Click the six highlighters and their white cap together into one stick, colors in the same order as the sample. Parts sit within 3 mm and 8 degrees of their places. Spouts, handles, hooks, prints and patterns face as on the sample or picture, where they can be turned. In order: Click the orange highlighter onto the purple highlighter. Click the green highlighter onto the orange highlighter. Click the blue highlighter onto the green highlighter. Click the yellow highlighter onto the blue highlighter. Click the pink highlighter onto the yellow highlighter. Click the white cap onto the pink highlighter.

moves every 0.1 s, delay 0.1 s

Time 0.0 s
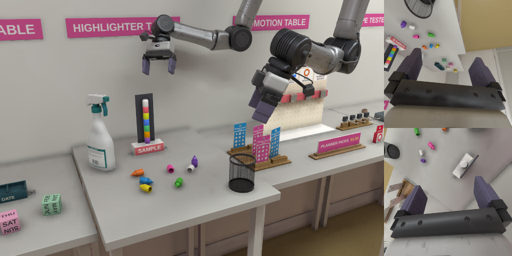C520 R469562561492588454406509533094e549534610 L542569456463593506491503400094e616539511

hold
R502494493500498502500
R506484483499495505500
R510475474499491508500
R515470468499489511500
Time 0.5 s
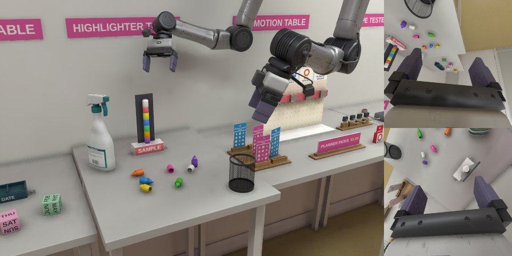C520 R471557556490588453404504529094e549534608 L542569456463593506491503400094e615539511

R518468466498489511500
R522468466497489510500
R524468468497488510500
R527470469497488510500e507501494
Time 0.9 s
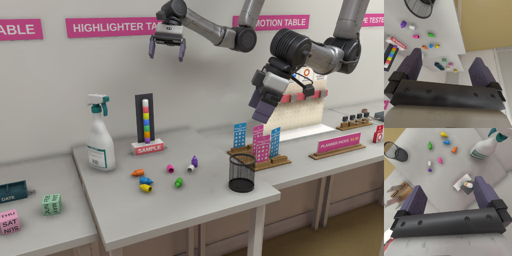C520 R481542540484584448401487510094e553535602 L542569456463593506491503400094e615539511

R530471471496488509500
R532471473496488509500
R529475477496490508500
R523481483497492505500
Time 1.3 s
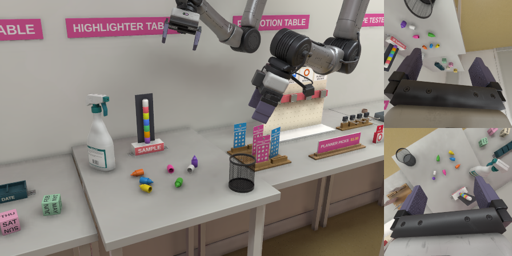C520 R493530528482578440404474495094e557535600 L542569456463593506491503400094e615539511

R514489490498495503500
R506495496
hold
hold
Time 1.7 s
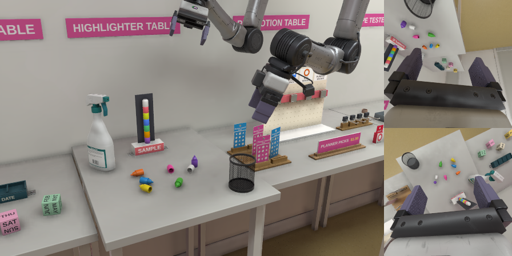C520 R497527526483577438405471491094e558535599 L542569456463593506491503400094e615539511

hold
B503500498
B509500493
B519500486
B529500479
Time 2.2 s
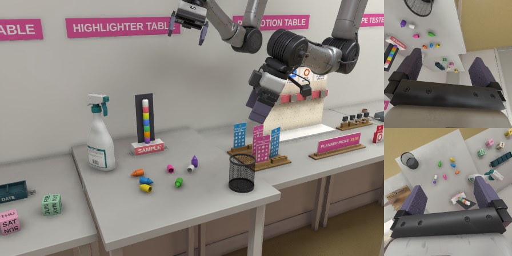C520 R495527526482577439405471492094e557535599 L539569456463593507490503401094e614539511

B538501473
B546502467
B553503462
B559505458
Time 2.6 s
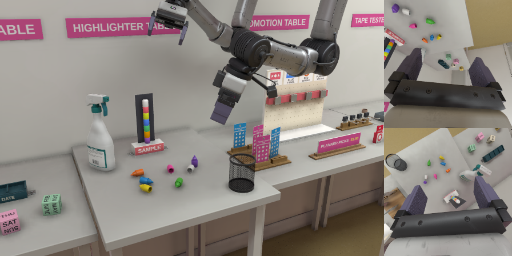C520 R472527530476577441404471502094e541535595 L509569456464593510480503402094e588539502

B563508455
B566510452
B568512451
B568515451
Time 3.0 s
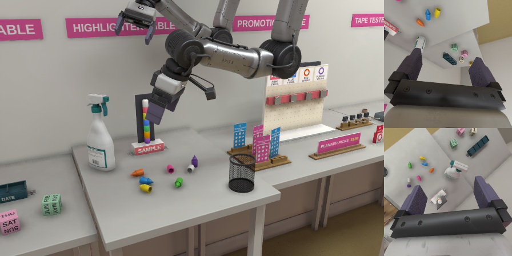C520 R443527536468577445406471516094e520535590 L469569457465593515466503406094e554539491

B565518452
B562519453
B557519456
B551520460
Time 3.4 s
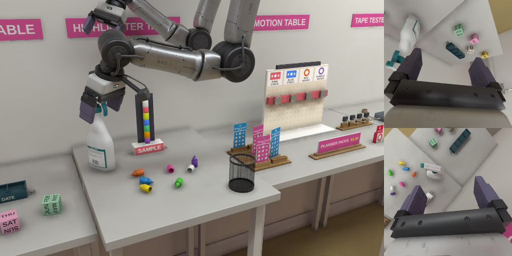C520 R417526541460577450409471529094e501535585 L431569460468593520453503412094e520539482

B545519465
B537517471
B529514476
B520510483
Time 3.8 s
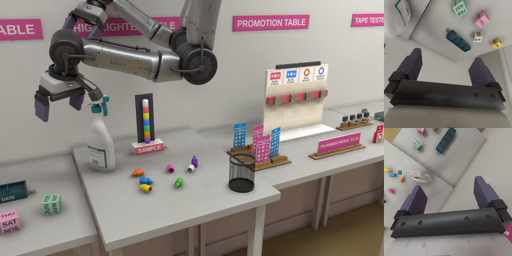C520 R401526545456577454412471537094e489535581 L408569462470593523445503416094e499539476

B512507490
hold
hold
hold
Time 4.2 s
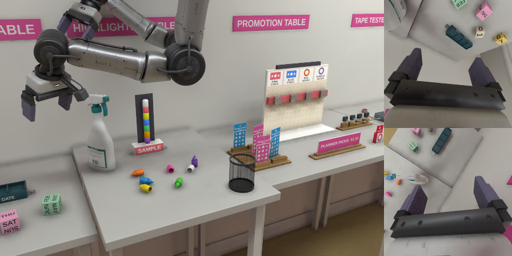C520 R399527545455577455412471539094e487535580 L404569463470593523444503417094e495539475

hold
hold
hold
R499492488501496502500 L505505505502501504460
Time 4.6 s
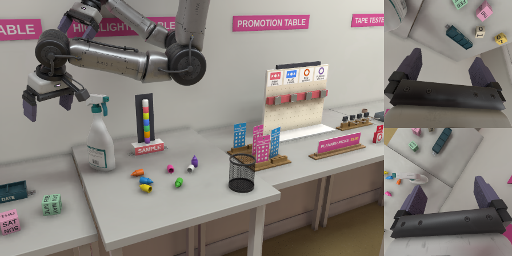C520 R399527545455577455412471538094e487535580 L404569463470593523444503417094e495539475

R498483475502493505500 L511510511505503509460
R499477466504490507500 L518516518507507511460
R501474462505488508500 L521520522508510512460
R503473460505487509500 L523521523508513511460
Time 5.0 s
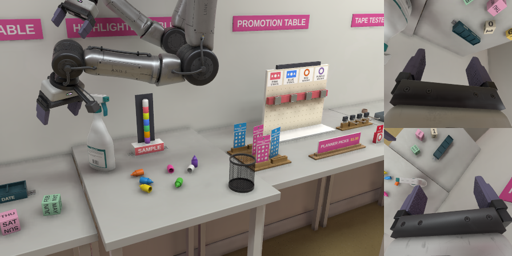C520 R398519534454575453411463527094e483533576 L409574468461586533438502422077e503540477

R506475459505487509500e483491490 L524520522508515509465
R509477460505486509500 L522519521508516508500
R510479463506487509500 L521518520507516507500
R509484471505490507500 L521517519506517505500
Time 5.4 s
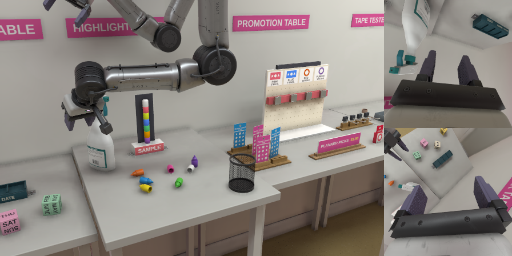C520 R401508515454573450415448503094e474529570 L420584479460575553420500440038e517539476

R507489480504493505500 L520516517506518504500
R504494490502496503500 L518514516505519503500
L518514515505519502500
L517513514505518501500
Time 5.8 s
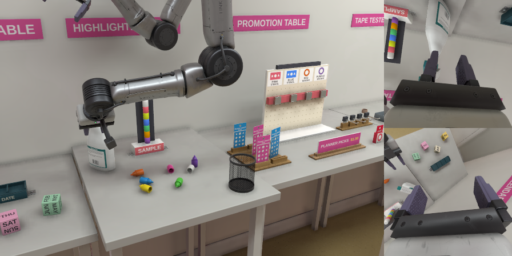C520 R404504510454573449417444495094e472527568 L429590486474568568407500464038e519540470

R500501500 L516512514504518501500
L516511513503519501500
L516511512503519500500
L515511510503519500500
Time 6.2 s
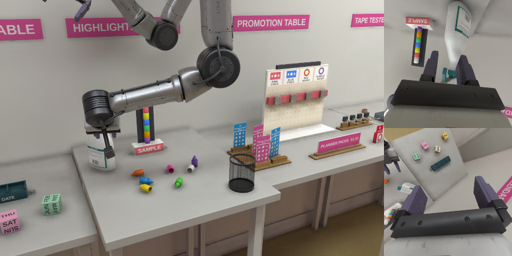C520 R404505510454573449417444495094e473527568 L436595492493564576400500491038e516540465

L514510510503519500500
L514510509503519500500
L514509509502519499500
L513509508502519499500
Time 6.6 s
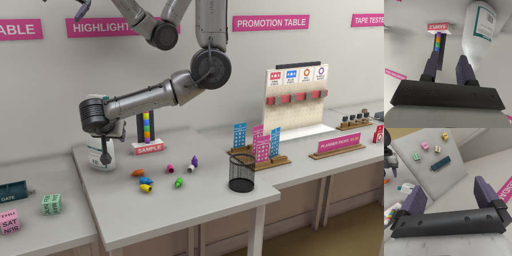C520 R404505510454573449417444495094e473527568 L442600496516561578402500520038e510540462

L512508507502519500500
L511508506501519500500
L511507506501519499500
L510507506501519499500
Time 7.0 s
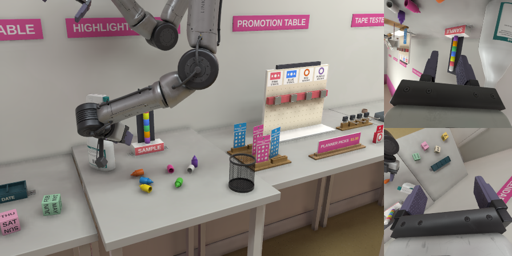C520 R404505510454573449417444495094e473527568 L447603499538559572412500547038e503540460

L510507505501519499500
L509506503501519499500
L508505503500519500500
L507504502500519500500
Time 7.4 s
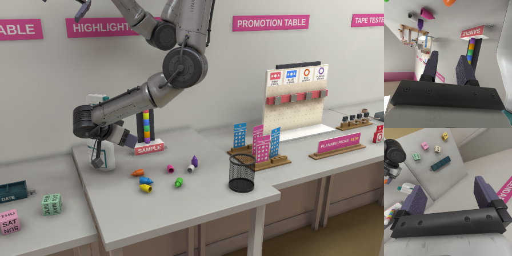C520 R404505510454573449417444495094e473527568 L451606500555558561426500567038e496539460

L506503501500518499500
L504502500500515499500
L502501500500511500500
R500500500 L501500500500506500500
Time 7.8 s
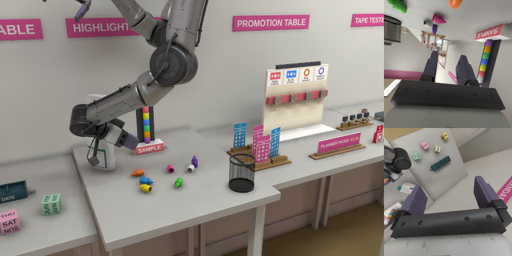C520 R403505510454573449417444495094e473527568 L453607501568557546444500583038e489538461

L500500500500502500500
hold
L500500500
hold
R500505500e499504501 L500505500e500505500
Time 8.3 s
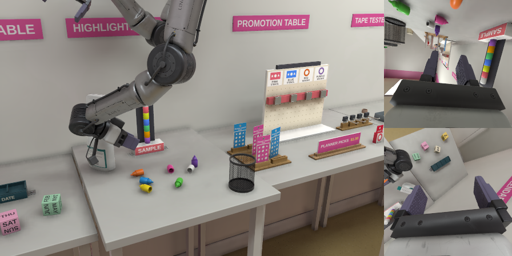C520 R403505510454573449417444495094e473527568 L453607501570557543447500585038e487538462

R500513500e499512501 L500513500e500513500
R500521500e500520500 L500520500e500519500
R500525500e502523500 L500525500e498521501
R500525500e502523501 L500526500e497521501
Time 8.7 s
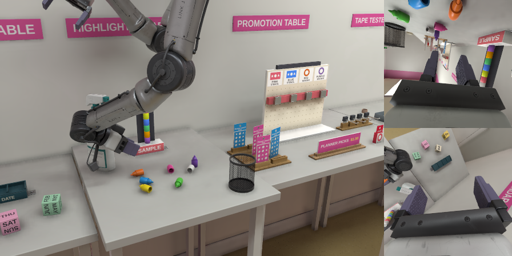C520 R403513509454573449417444495094e473535569 L453615501570557543447500585038e487545462

R500524500e501522501 L500524500e499521501
R500521500e500521500 L500521500e501521500
R500515500e497519498 L500515500e504522498
R500507500e496512498 L500507500e504515497
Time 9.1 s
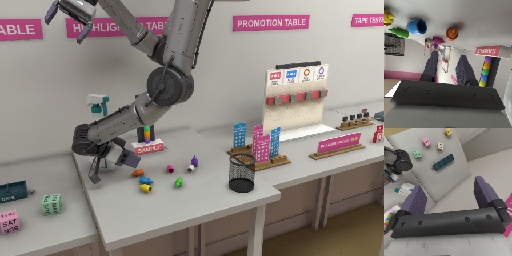C520 R403522510454573449417444495094e473544569 L453624501570557543447500585038e487554462

R500501500
hold
hold
hold
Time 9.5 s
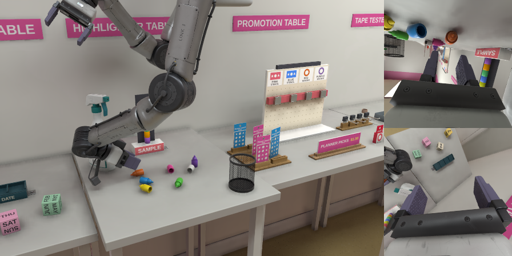C520 R403522510454573449417444495094e472545568 L453624501570557543447500585038e488555461

L503506502
L506512504
L509517507
L510518507
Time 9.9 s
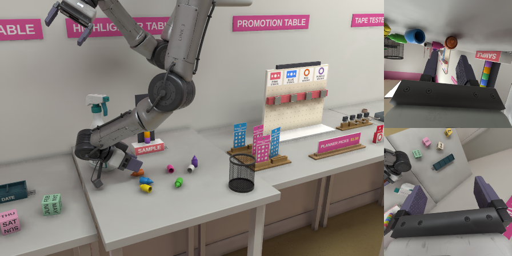C520 R403522510454573449417444495094e472545568 L455629502570557543447500585038e487555463

L509515506
L506511504
L503506502
hold
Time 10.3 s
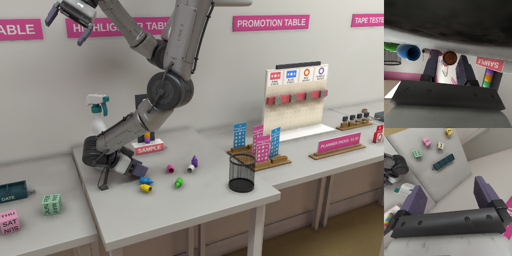C520 R403522510454573449417444495094e472545568 L458634504570557543447500585038e486555466

hold
L500500499500500500462
hold
hold
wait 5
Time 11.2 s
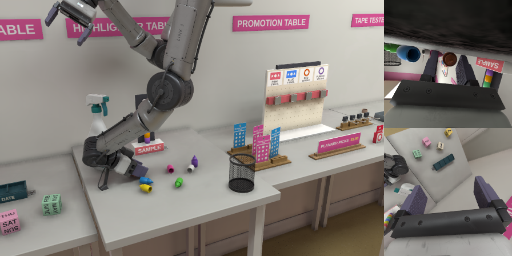C520 R403522510454573449417444495094e472545569 L458634504570557543447500585033e486555466

hold
hold
hold
hold
L504489492
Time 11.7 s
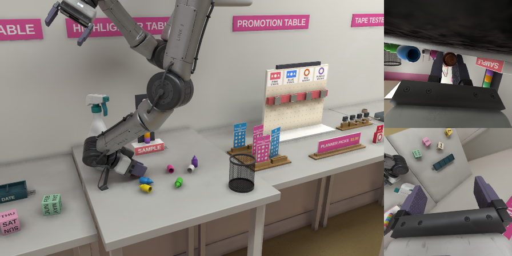C520 R403522510454573449417444495094e472545569 L458634504570557543447500585021e486555466

L509477483499500501500
L515471480497500505500
L518470485495500508500
L519475496493500512500
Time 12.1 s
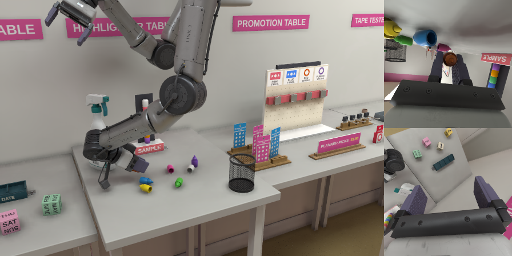C520 R403522509454573449417444495094e472545568 L462624498566562541447500585021e502557455

L519482505491500514500
L520488511490500516500
L520491513490500516500
L521494512490500516500
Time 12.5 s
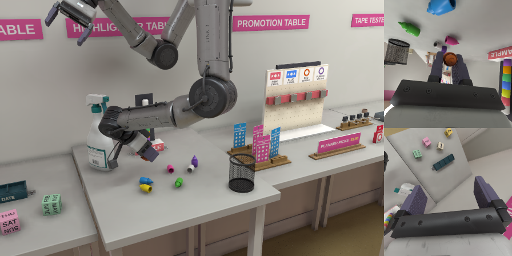C520 R403522510454573449417444495094e472545568 L471617500551580531447500585021e519555452

L520495512490500516500
L520496513490500516500
L520496513490500516500
L521496513490500516500
